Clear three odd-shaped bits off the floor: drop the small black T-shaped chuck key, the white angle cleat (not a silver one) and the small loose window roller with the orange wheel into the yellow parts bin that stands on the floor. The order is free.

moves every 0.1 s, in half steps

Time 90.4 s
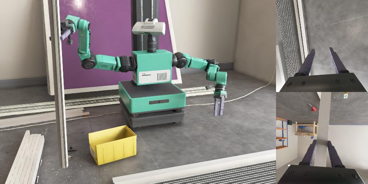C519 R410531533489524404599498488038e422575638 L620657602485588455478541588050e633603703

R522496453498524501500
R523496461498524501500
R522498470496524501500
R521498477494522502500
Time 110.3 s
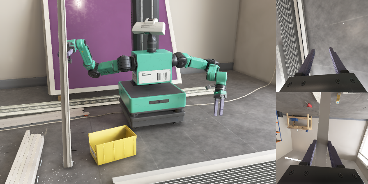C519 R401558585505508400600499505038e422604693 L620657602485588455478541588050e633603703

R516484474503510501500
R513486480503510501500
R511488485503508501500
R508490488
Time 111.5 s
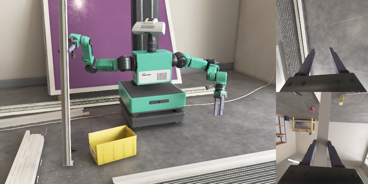C519 R404551577498514401600499498038e418594688 L620657602485588455478541588050e633603703

R519452471495500493500
R530458467496498489500
R539464463495498487500
R541466462495498487500
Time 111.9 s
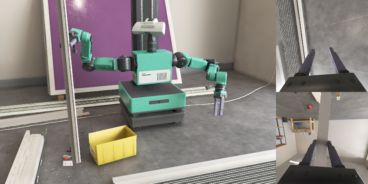C519 R410543569500512401600490499038e415589680 L620657602485588455478541588050e633603703

R544468463497496486500
R545470463499496486500
R547468462496496484500
R547468460497496486500
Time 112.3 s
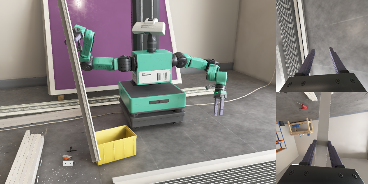C519 R420537560504512401598478502038e414586669 L620657602485588455478541588050e633603703

R548470459499494486500
R550470459498494484500
R553468460495496483500
R555470459498496484500
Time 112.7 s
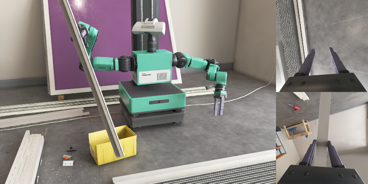C519 R430532550510510401594465506038e415584656 L620657602485588455478541588050e633603703

R556474456500494485500
R560476455502492482500
R562476456499494481500
R564484455502494482500
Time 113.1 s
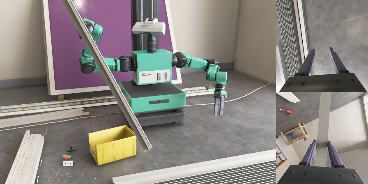C519 R443527540516509402587452509038e420583639 L620657602485588455478541588050e633603703

R570494453504492483500
R572502454506492483500
R574514458508492482500e532494457
R574530460510492483500e526498468
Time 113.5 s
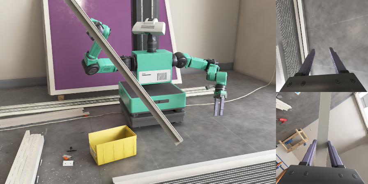C519 R458529529522511403579439511038e428582627 L620657602485588455478541588050e633603703

R570546466513494484500
R568560471516496487500
R566572476518496491500
R565580481518496491500
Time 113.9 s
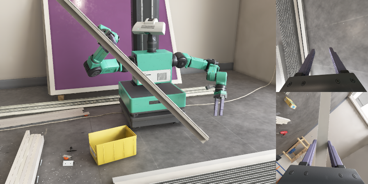C519 R473542522527519405570429506038e432585623 L620657602484588455478541588050e633603703

R562586484520496490500
R564588488522496491500
R563586490522498491500e516514485
R564586492522500491500
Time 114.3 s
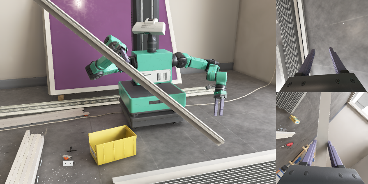C519 R487562518530531410564423495038e435589619 L620657602484588455478541588050e633603703

R564584494522500491500
R568584497522498491500
R568578497522498489500
R568574499523498489500
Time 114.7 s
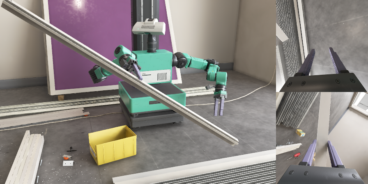C519 R501581516533543416556420481038e441594615 L620657602484588455478541588050e633603703

R569572501522500489500
R570570502522500491500e538512481
R571568504522498491500
R572564508522498489500
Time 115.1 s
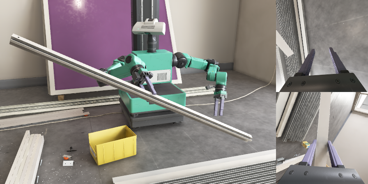C519 R517597516537554424549420467038e449597610 L620657602484588455478541588050e633603703

R571566511522502489500
R569564511522502489500
R569566516522498489500
R568566518522498489500
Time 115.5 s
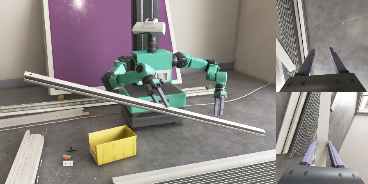C519 R532613518541563434541423452038e459602607 L620657602484588455478541588050e633603703

R566566521522502489500e546514490
R566568525522502491500e543516496
R564570531522500491500e542520498
R562574536522500491500e540520499
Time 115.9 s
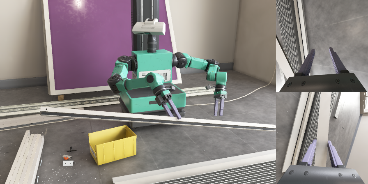C519 R547629522545570445534429438038e469606606 L620657602484588455478541588050e633603703

R557578542523504493500
R554580545521504494500
R550584551522500496500
R546584555522500496500
